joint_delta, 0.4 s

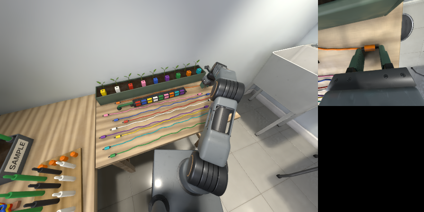R joints 20 55 58 12 56 -46, 673 -190 18, 26 9 -96, 35 -94 1, 40. Torso joints 343. Base. Head 1 53. Camera 14 168 603, 60 1 -80, 2 -100 0

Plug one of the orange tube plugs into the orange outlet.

R494490466471550503492
